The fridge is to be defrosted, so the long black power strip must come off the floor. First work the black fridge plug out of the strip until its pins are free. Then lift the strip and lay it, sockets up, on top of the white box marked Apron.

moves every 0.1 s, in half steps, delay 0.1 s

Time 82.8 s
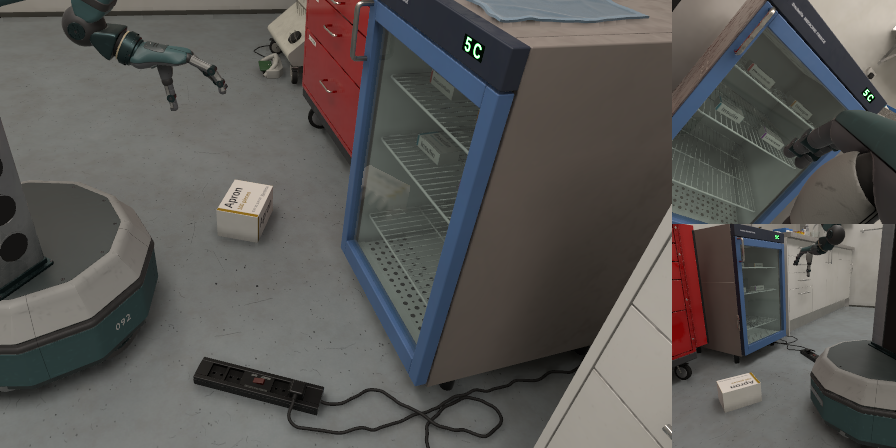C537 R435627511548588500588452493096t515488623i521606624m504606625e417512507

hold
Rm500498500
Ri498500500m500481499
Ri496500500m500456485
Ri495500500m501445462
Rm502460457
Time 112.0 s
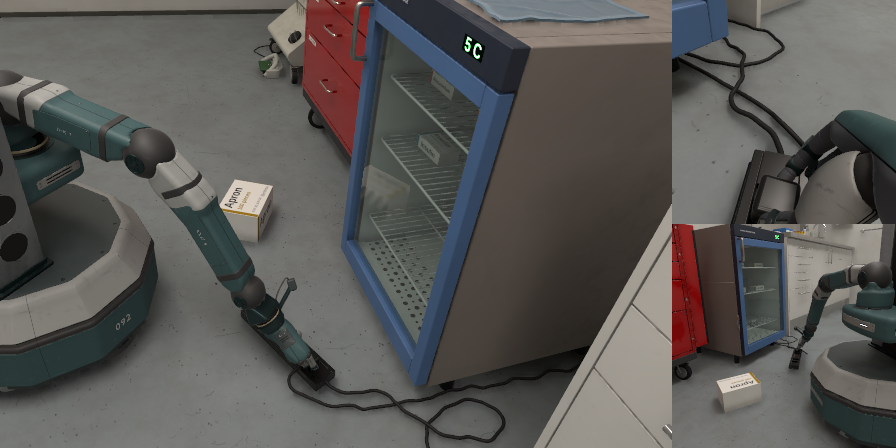C537 R502764460537585537549516414013t512531624i515573624m506545563e416645482

hold
hold
hold
hold
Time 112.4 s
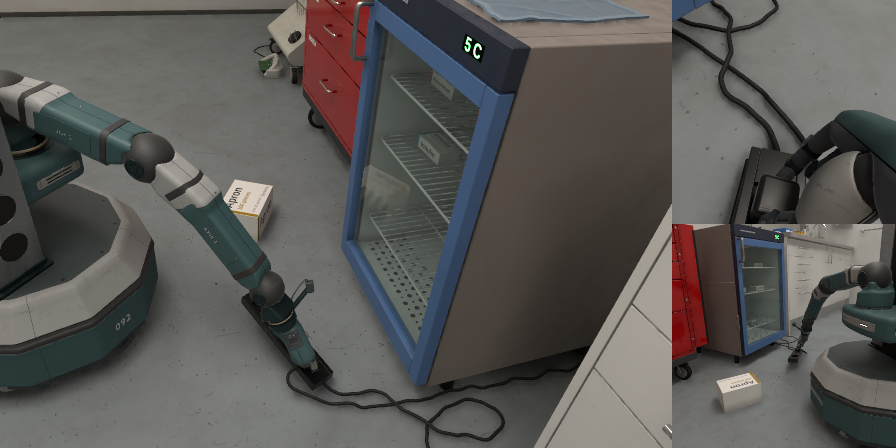C537 R502763460522587545539535415013t511531624i516573624m506545563e416648482

hold
hold
R496500502487494476500t514545474
R492500506472488450500
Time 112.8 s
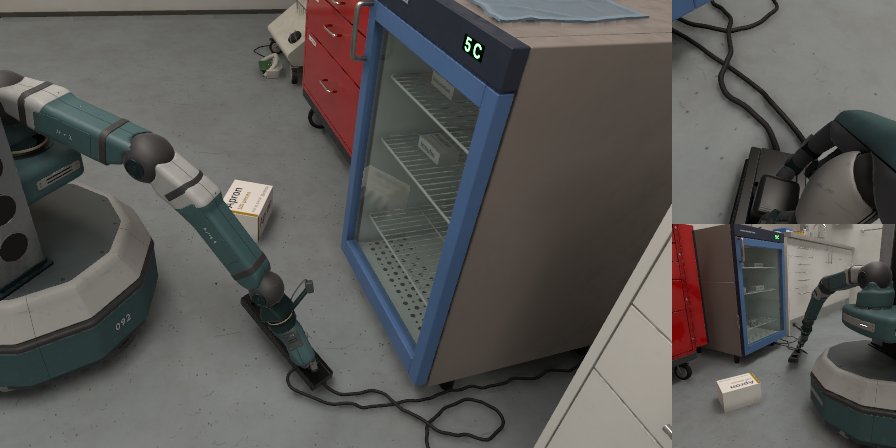C537 R502763460522587545540534415013t511531624i516573624m506545563e416648482

R489500507467488440500
R491500508465488442500
R492504506463490442500
R493504505464494443500t510543475
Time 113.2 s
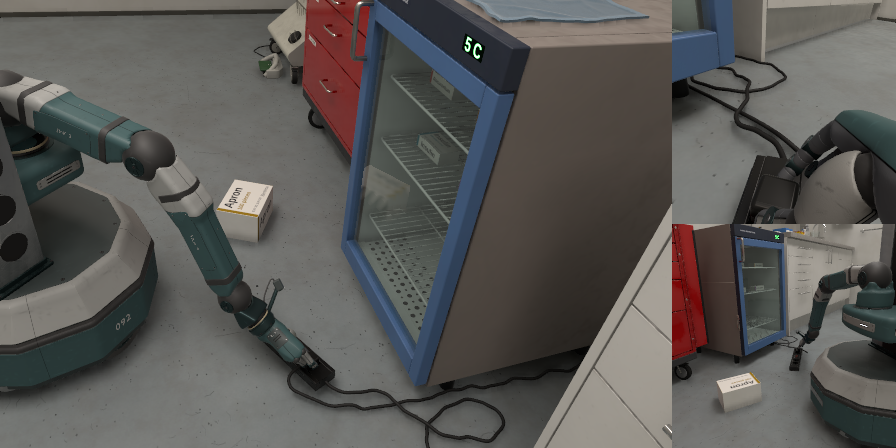C537 R501764460553580528555494416013t516532624i515573624m506545563e416648482

R493502502478498463500t507541477
R497498497495502490500t504539479i510451476
R503494490516506521500
R505492488531510547500t499537480
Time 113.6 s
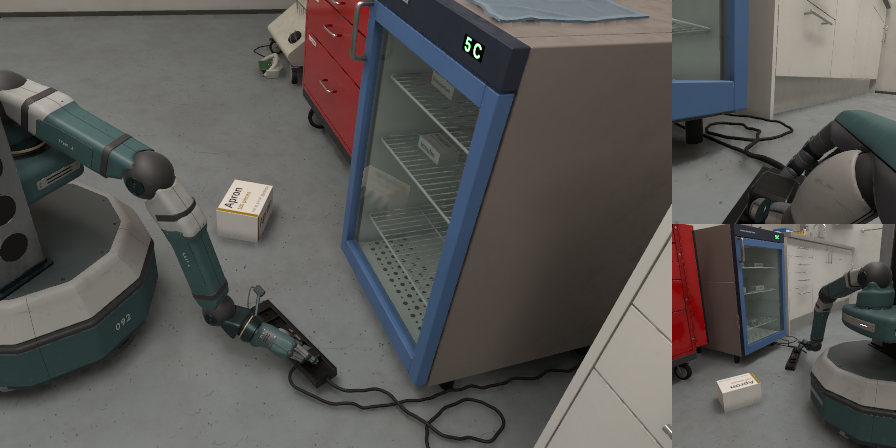C537 R501764461571568519553467422011t523535623i514575625m506545563e414659483

R506490490536512557500
R505492491536514559500t502541478
R506490492535514561500t505543476
R508492494531514560500
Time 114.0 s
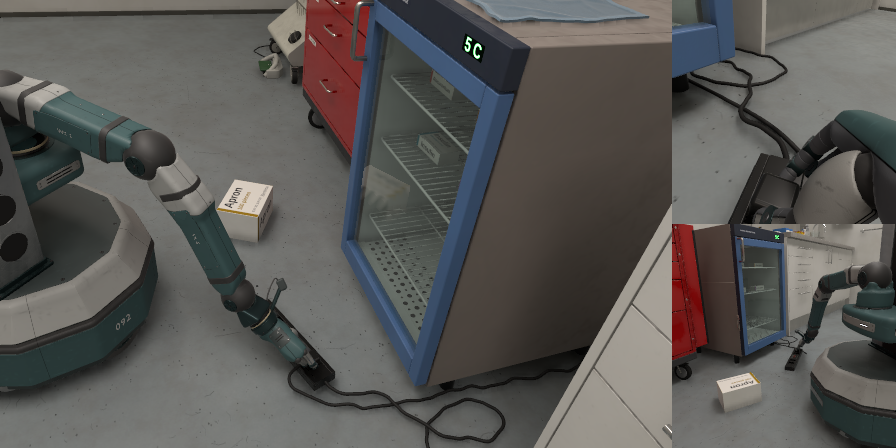C537 R502764460543584535551509415013t515531624i514573624m506545563e416646482

R501494496519510540500t511544475i509454478
hold
R497496500502502504500
hold
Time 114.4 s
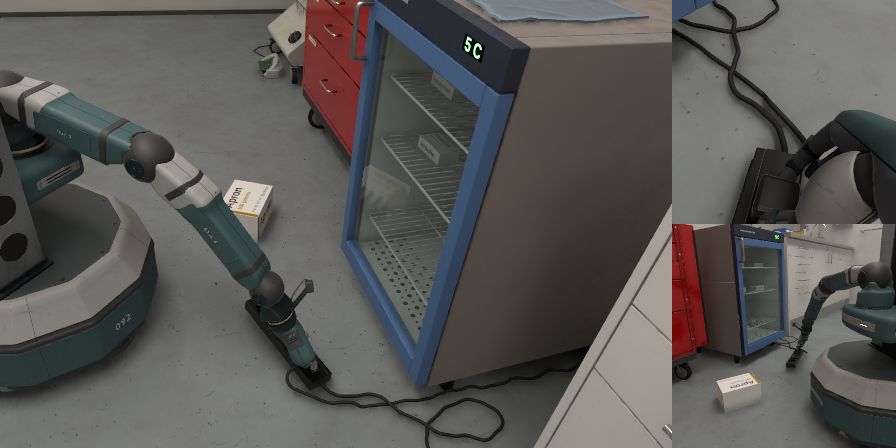C537 R502763460522587545540534415013t512531624i516573624m506545563e416648482

hold
hold
hold
R500498503500500497500
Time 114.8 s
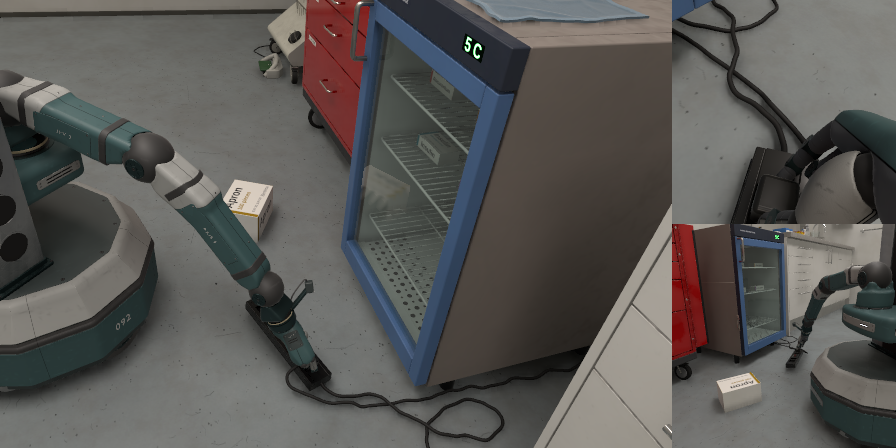C537 R502763460522587545540534415013t512531624i516573624m506545563e416648482

R497500503487494476500t514544474
R493500505475488452500
R489500507467488443500
R489500507464490441500
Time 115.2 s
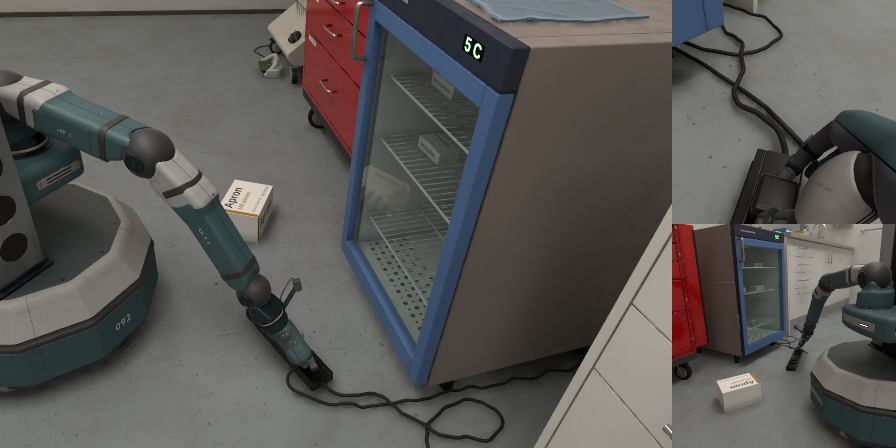C537 R502763460536585537549517415013t515531624i516573624m506545563e416645482

R490504505464492441500t508543476
R493504502464494443500
R496502499477498465500t503541477
R498496496495502490500
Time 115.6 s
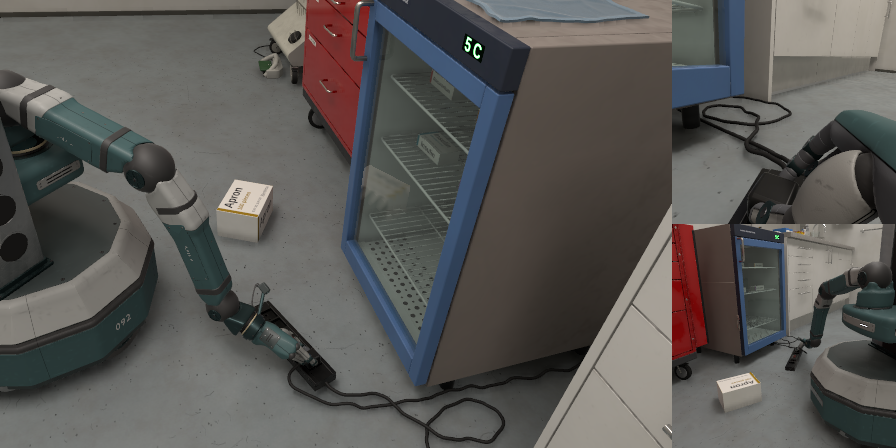C537 R501764461568570520554471421012t521533624i514574624m506545563e415657483

R502492491514506520500
R505492491531510547500t500540478i510452477
R508490491537512558500
R505492491536514559500
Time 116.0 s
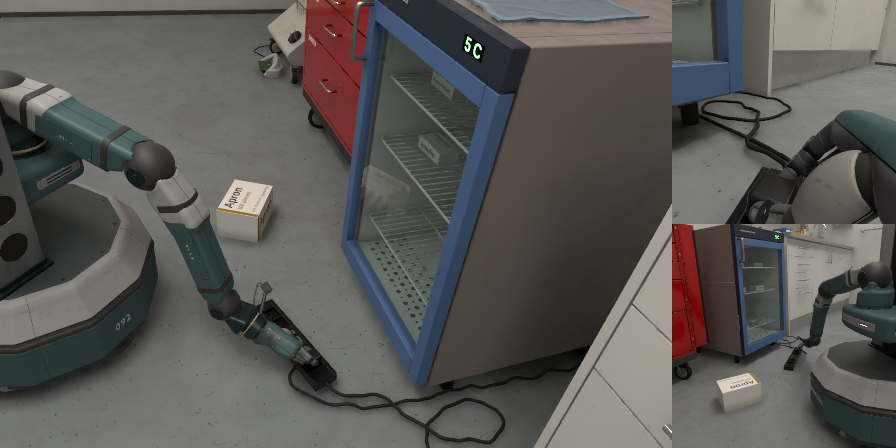C537 R502764461559577526555486418012t522533624i514574624m506545563e416651482

R505494491534514562500
R506496492531514560500t500540478
R500498494519510537500
R495498496507504514500
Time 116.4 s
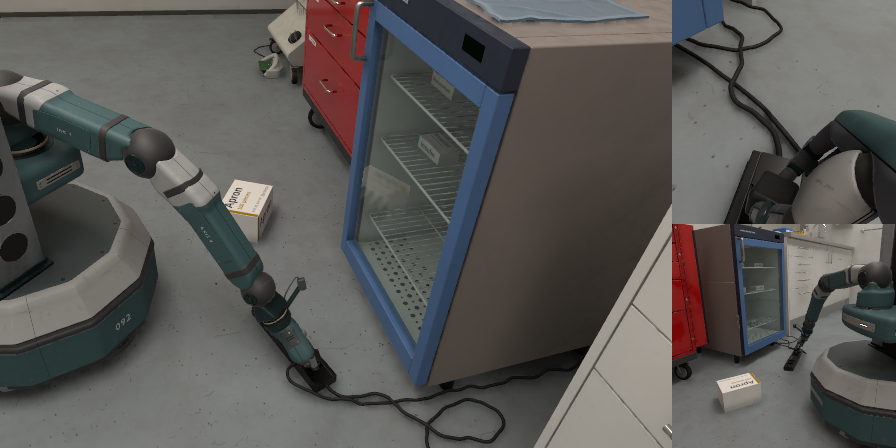C537 R503763460526586543542530415012t521533624i514574624m506545563e416647482

hold
Rt500540478i509452476
R497500497498500496500
R496498499491500477500
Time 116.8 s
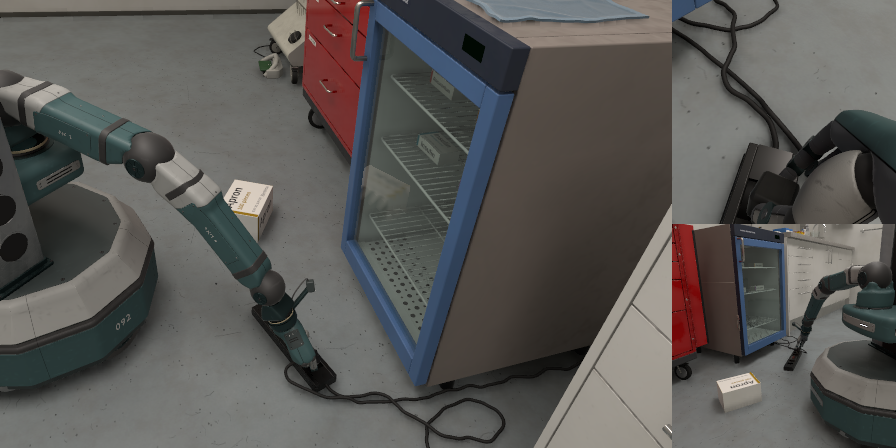C537 R502763460521586546539535415012t519533624i514574624m506545563e416648482

R492494501485502453500
R489492501481504442500
R489494501481502445500
R493496502487502466500
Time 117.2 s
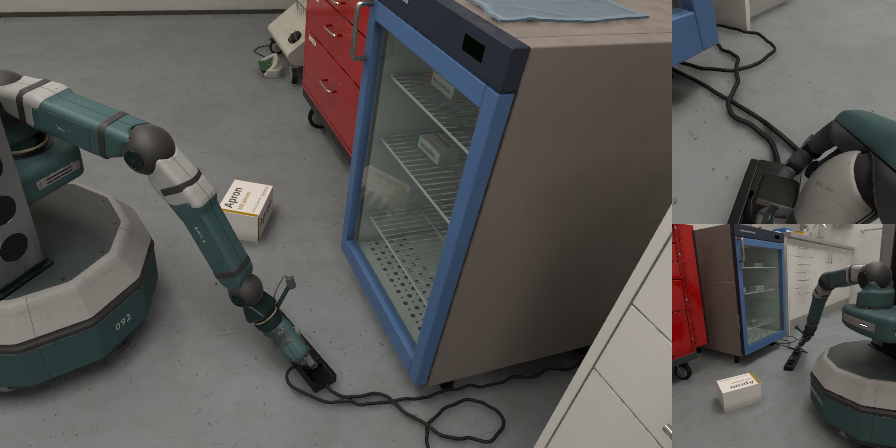C537 R502762460546581537546514412012t515533624i516575625m506545563e416643482

R499498502496502486500
hold
hold
R498490477499504502500
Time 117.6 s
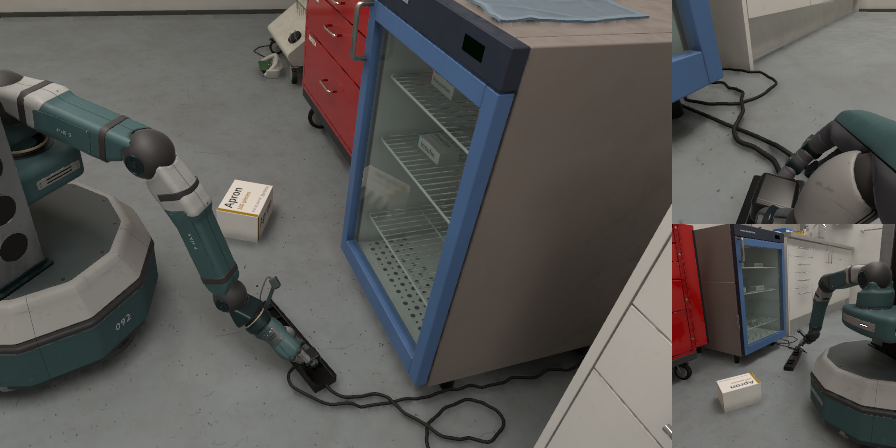C537 R501761460559574532546502411012t515533624i516575625m506545563e416646482

R497482451499508502500
R497488429499510502500
R496500418500512500500
R495514422500512500500
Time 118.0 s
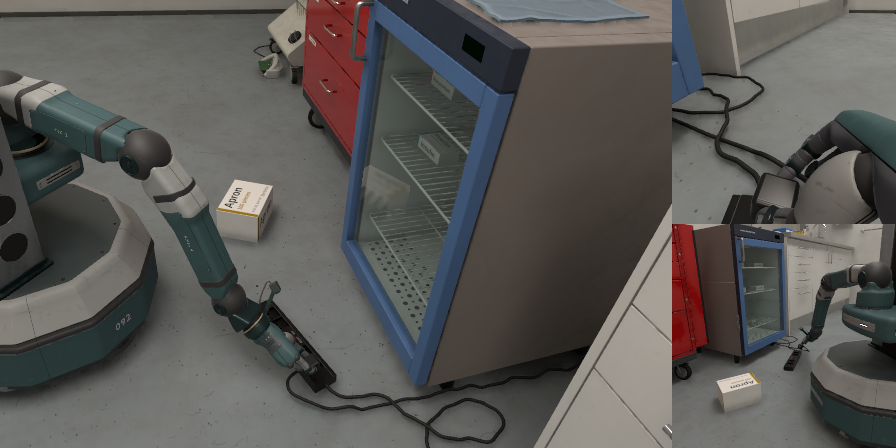C537 R501759453560574530543502410012t515533624i516575625m506545563e415645478

R496526436500510500500
R496534458
R497538479
R496536489
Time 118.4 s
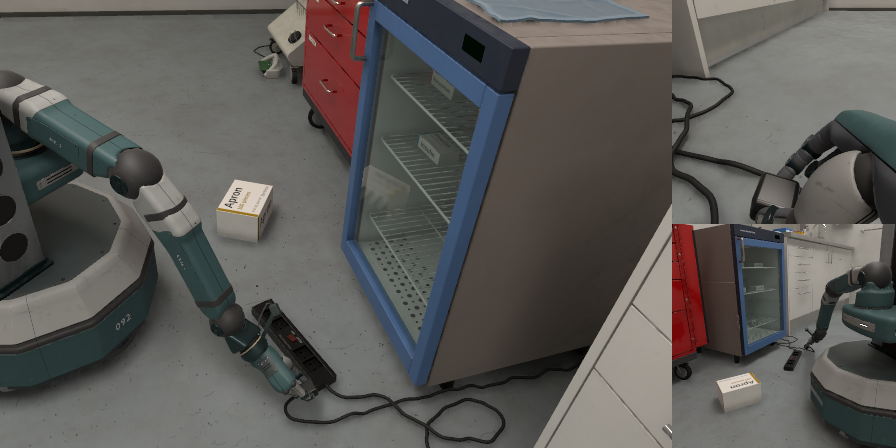C537 R501764438561575525536502407012t515533624i516575625m506545563e411654473

R497532495500502500500
R495520496
hold
hold
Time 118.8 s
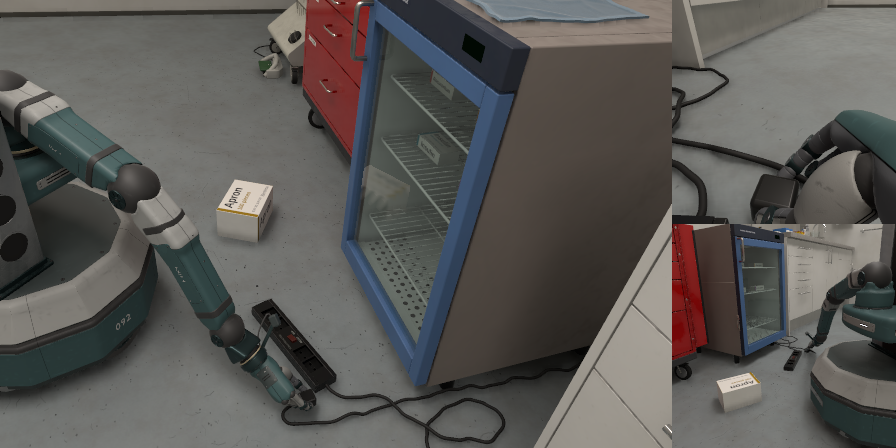C537 R501770437562575525536502407012t516532624i516574624m506545563e409662474

hold
R500502500500500500500t502523491i503473492
Rt500499500i500499500
Rt500499500i500503500
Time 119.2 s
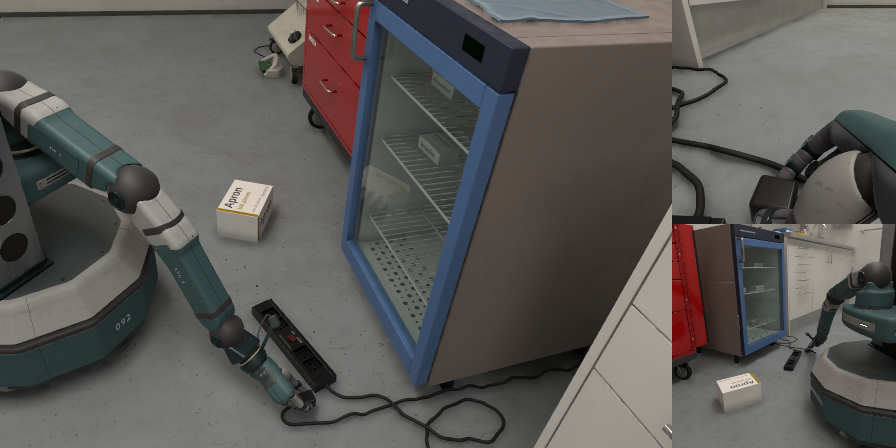C537 R501770437562575525536502407014t516530624i516573624m506545563e409662474

Rt500498499i500505500
R500498500t500487499i500512500m500499503
R500492500t500469499i500525500m500499507
R500470500t500458497i500526499m500498507
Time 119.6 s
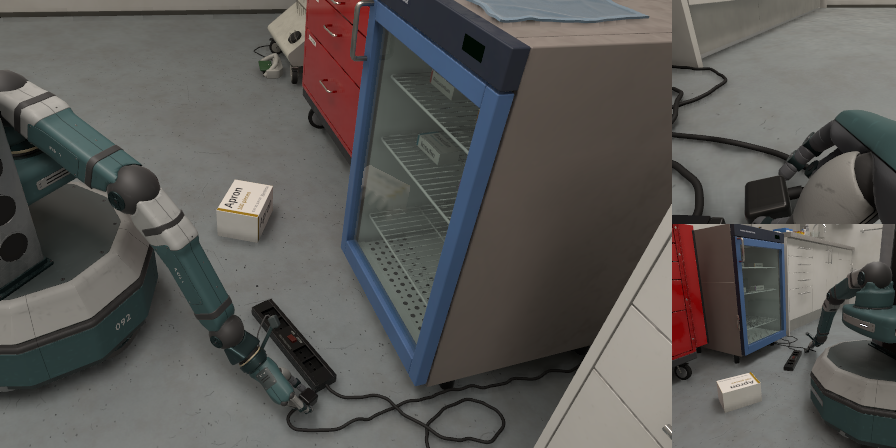C537 R500770437562575525535502407028t516521624i516583625m506544564e409662474

R500446503497498500500t500472498i500518498m500500506
R498434512488488505500t500489499i500506499m500500505
R498440524477478512500t500500501i500499501
R496462539465464520500
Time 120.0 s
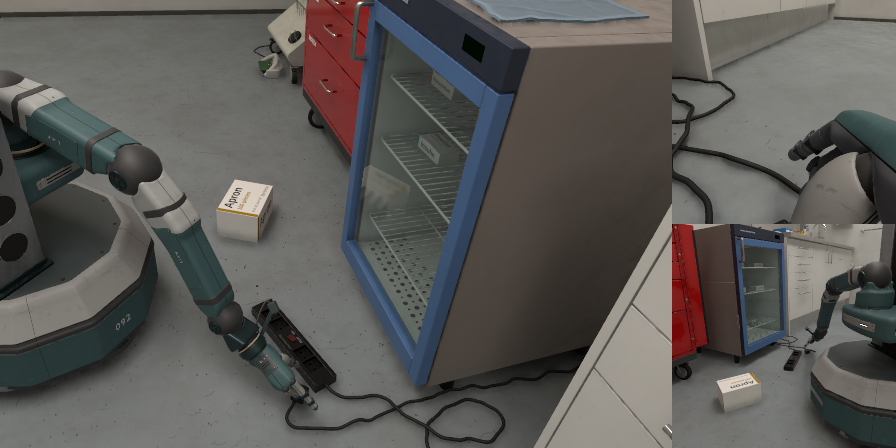C537 R500759438558578524541497409072t515488623i515606624m506543573e412650473

R496486551454452524500m500500501
R495498559448448524500
R492500559448446524500
R494500560448446521500
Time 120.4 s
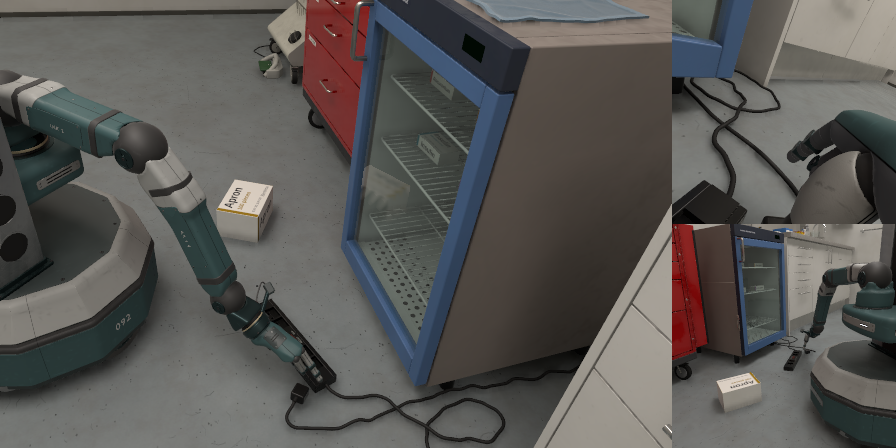C537 R498756447540591513568480430070t516489623i515604624m506543574e414640476

R494502560448446521500
R491504560446446520500
R489502559448446519500
R489504559448444519500
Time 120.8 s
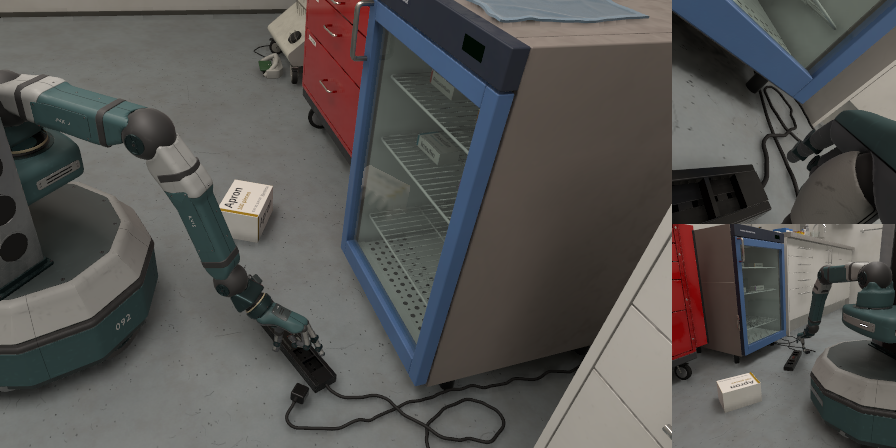C537 R495757460523596483594474480070t516489623i515604624m506543574e417635483

R488506561446444517500
R488506561446444514500
R488504558447446513500
R486506554450448513500
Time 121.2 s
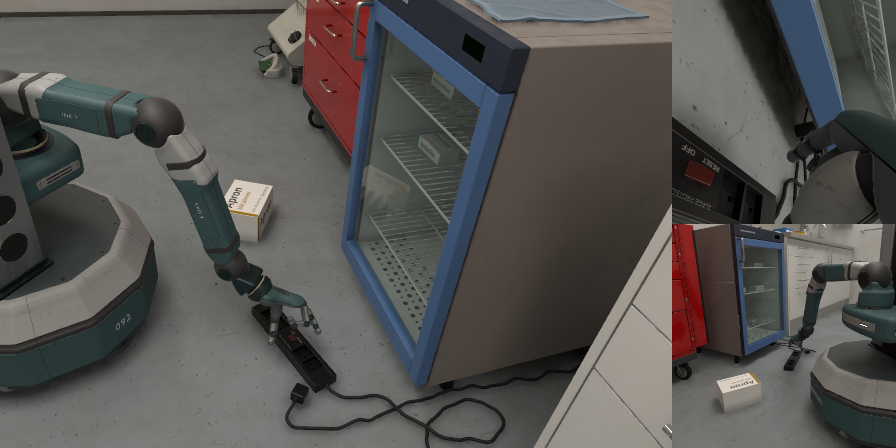C537 R492758472525586455595488529070t516489623i515604624m506543574e419633490

R488504545455454509500
R492502528475474505500
R499500510493492502500
hold
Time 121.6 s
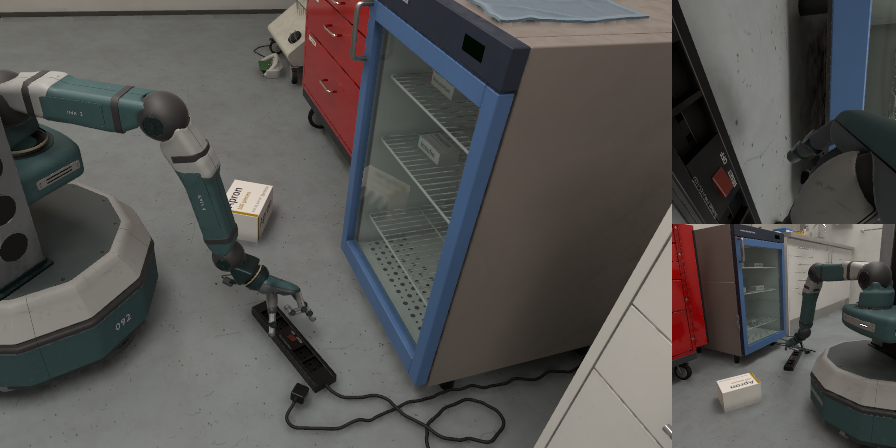C537 R491758479534574442584504555070t516489623i515604624m506543574e420632496

R500502500500500500500
hold
hold
Ri501501500m500500504
Ri503501500m499502521
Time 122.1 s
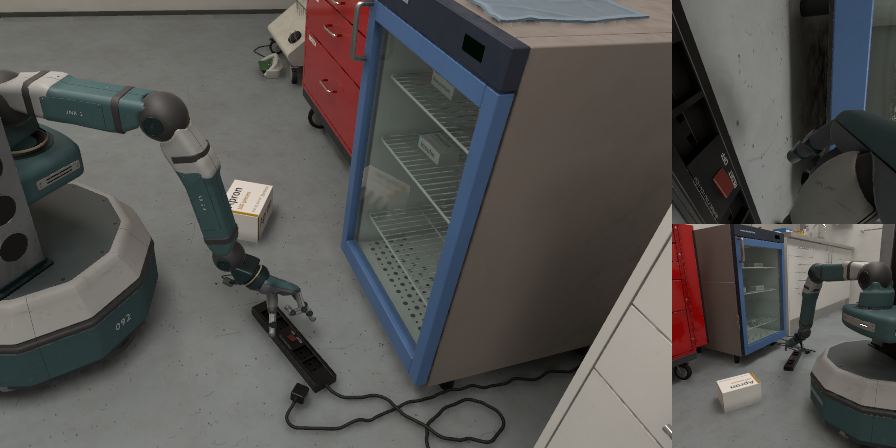C537 R491758479534574442584504555070t516489623i515604624m506543574e420633496

Rt500499500i504501500m498522542
Ri504501500m498555544
Rm499553528
Rt500499500m500537509
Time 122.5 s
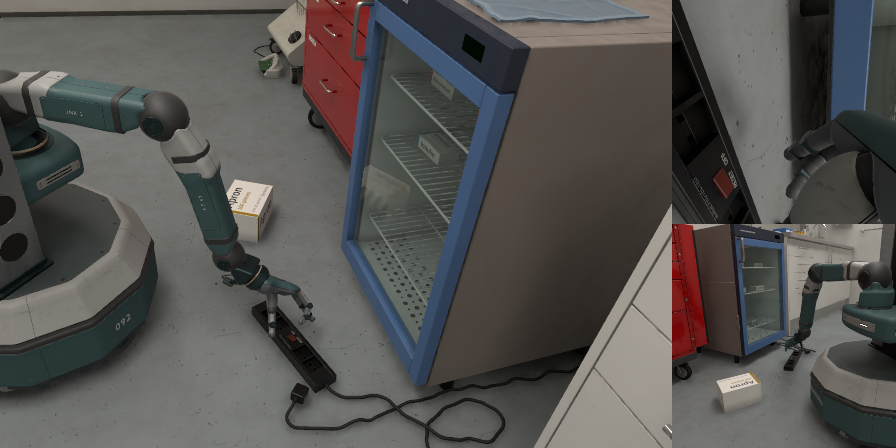C537 R491758479534574442584504555088t516488623i520604625m504578623e420633496

Ri501501500m500518500
hold
R500502500t500505501i500496501m500498499
R499524502t500507501i500492501m500496499
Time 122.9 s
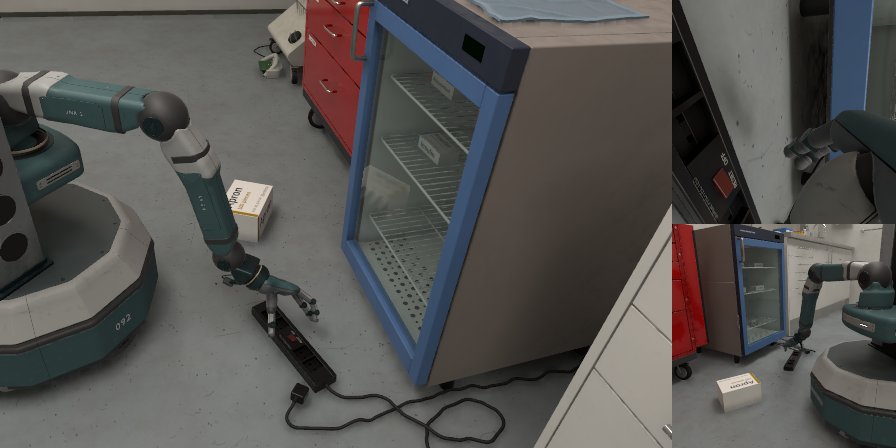C537 R491758479534574442584504555096t516488623i521605624m504605626e420633496

R499546502t499509501i500492501m500496500
R499554502t499507500i500495500m500495500
R500550500t500506500i500495500m500495500
R500544500t500505500i500496500m500495500
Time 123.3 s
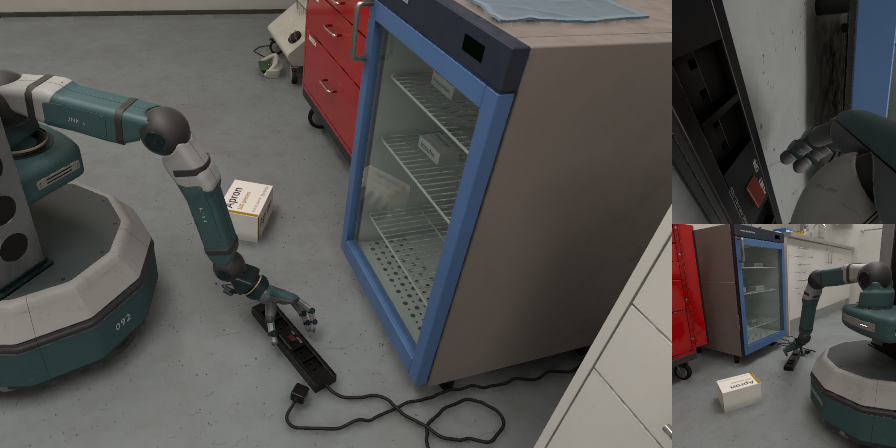C537 R490768479534574442584504555084t515498624i521596625m504598625e420641496

R499536502t500506500i500495500m500495500
R500522503t500506500i500495500m500495500
Rt500506500i500495500m500495500
Rt500505500i500495500m500495500
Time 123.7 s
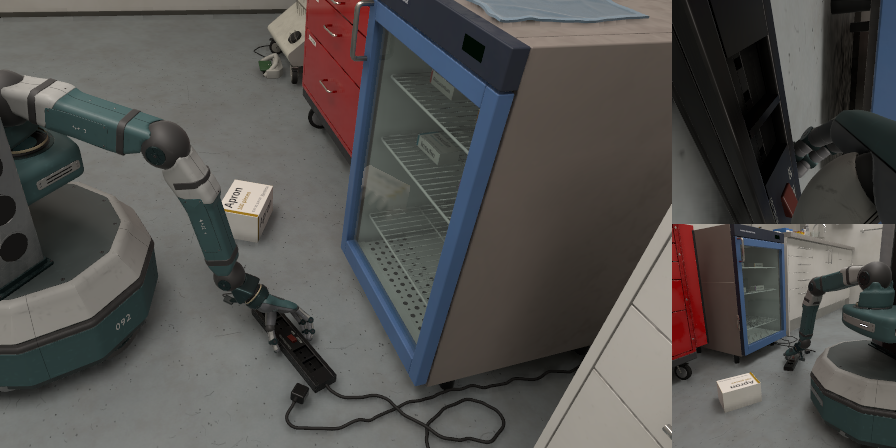C537 R491774479534574442584504555071t515505624i521590625m504592625e420649497

Rt500505500i500495500m500495500
Rt500505500i500495500m500495500
Rt500505500i500501500m500495500
Rt500504500i500501500m500495500
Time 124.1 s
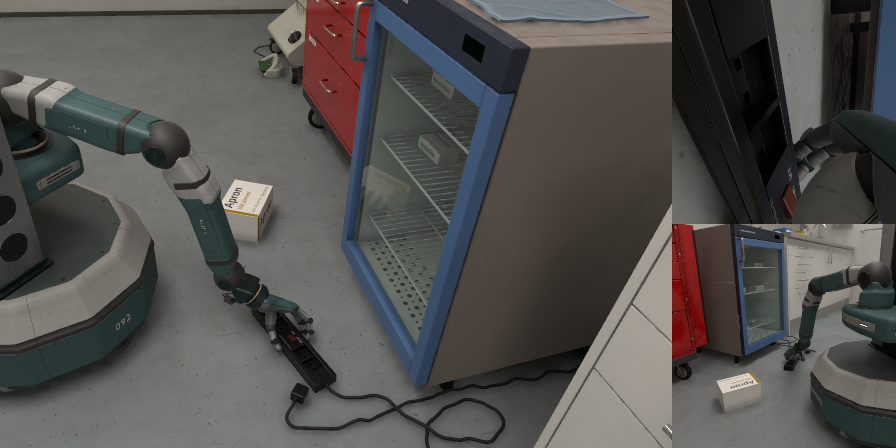C537 R491774479534574442584504555061t515510624i521586625m504587625e420649497

Rt500508500i500493500m500497500
Rt502528495i500480498m500491498
Rt504545486i499469494m500484497
Rt505550482i499466492m500482496
Rt505551481i499465491m500480496
Ri500464491
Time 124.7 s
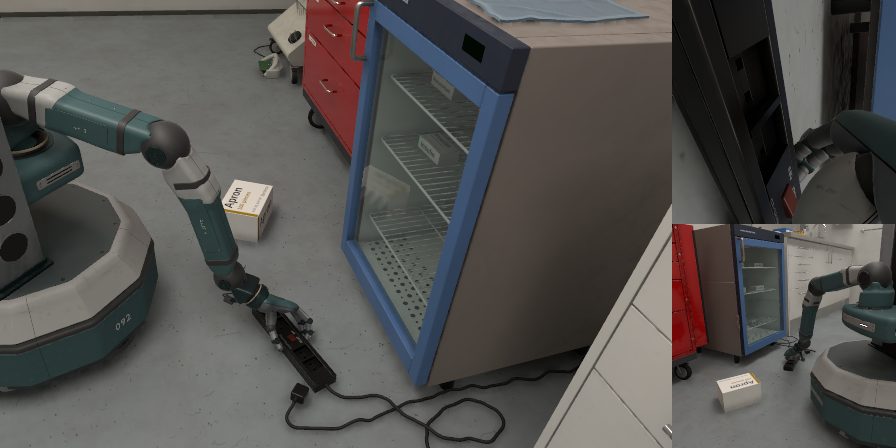C537 R491774479534574442584504555056t515514624i521584625m504585625e420649497

hold
hold
hold
R498478499
R500456500
